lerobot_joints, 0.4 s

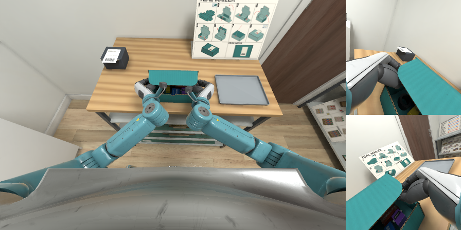R joints 28 22 -59 113 -39 -86 148, 522 -106 100, 83 37 -42, 41 -91 0, 2, tips 13 37 125, 22 56 127, 5 52 124. L joints 22 10 -50 108 -48 -84 142, 532 100 102, 87 -28 -41, -31 -95 0, 0, tips 15 -38 124, 23 -55 127, 4 -52 124. Torso joints 310. Base. Head 0 62. Camera 131 0 526, 47 0 -88, 0 -100 0
{"right_j1.pos": 28.2, "right_j2.pos": 21.7, "right_j3.pos": -59.2, "right_j4.pos": 113.3, "right_j5.pos": -39.0, "right_j6.pos": -86.1, "right_j7.pos": 148.1, "right_grip.pos": 2, "right_thumb_x.pos": 13.5, "right_thumb_y.pos": 37.2, "right_thumb_z.pos": 124.5, "right_index_x.pos": 21.7, "right_index_y.pos": 56.1, "right_index_z.pos": 126.7, "right_middle_x.pos": 4.6, "right_middle_y.pos": 52.4, "right_middle_z.pos": 124.3, "left_j1.pos": 22.2, "left_j2.pos": 10.2, "left_j3.pos": -49.7, "left_j4.pos": 107.9, "left_j5.pos": -48.0, "left_j6.pos": -84.1, "left_j7.pos": 142.0, "left_grip.pos": 1, "left_thumb_x.pos": 15.4, "left_thumb_y.pos": -38.1, "left_thumb_z.pos": 124.4, "left_index_x.pos": 23.3, "left_index_y.pos": -55.0, "left_index_z.pos": 127.0, "left_middle_x.pos": 4.1, "left_middle_y.pos": -52.2, "left_middle_z.pos": 123.6, "t1.pos": 309.6, "forward.pos": 0.0, "left.pos": 0.0, "turn_left.pos": 0.0, "pan.pos": -0.1, "tilt.pos": 62.0}

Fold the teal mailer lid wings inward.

{"right_j1.pos": 28.3, "right_j2.pos": 21.7, "right_j3.pos": -59.1, "right_j4.pos": 113.3, "right_j5.pos": -38.5, "right_j6.pos": -85.7, "right_j7.pos": 147.9, "right_grip.pos": 9, "right_thumb_x.pos": 12.6, "right_thumb_y.pos": 33.4, "right_thumb_z.pos": 124.6, "right_index_x.pos": 21.2, "right_index_y.pos": 59.1, "right_index_z.pos": 127.1, "right_middle_x.pos": 4.6, "right_middle_y.pos": 55.6, "right_middle_z.pos": 124.5, "left_j1.pos": 22.3, "left_j2.pos": 10.1, "left_j3.pos": -49.8, "left_j4.pos": 107.5, "left_j5.pos": -47.5, "left_j6.pos": -83.9, "left_j7.pos": 141.7, "left_grip.pos": 0, "left_thumb_x.pos": 16.4, "left_thumb_y.pos": -47.1, "left_thumb_z.pos": 121.4, "left_index_x.pos": 20.6, "left_index_y.pos": -41.4, "left_index_z.pos": 122.2, "left_middle_x.pos": 4.1, "left_middle_y.pos": -52.6, "left_middle_z.pos": 124.3, "t1.pos": 309.5, "forward.pos": 0.1, "left.pos": 0.1, "turn_left.pos": 0.0, "pan.pos": -0.1, "tilt.pos": 62.0}
